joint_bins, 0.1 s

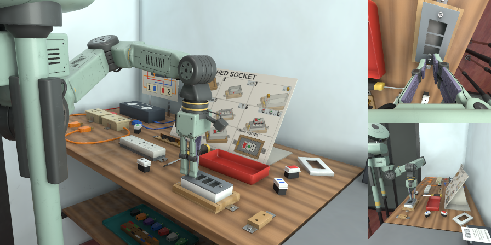R joints -13 108 80 129 70 86 -15, 431 -291 61, 0 0 -100, -98 21 0, 16. Torso joints 584. Base. Camera -281 -521 384, 91 33 -27, 35 -94 4

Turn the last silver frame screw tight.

129 127 128 128 129 129 82 33 128 128 128 128
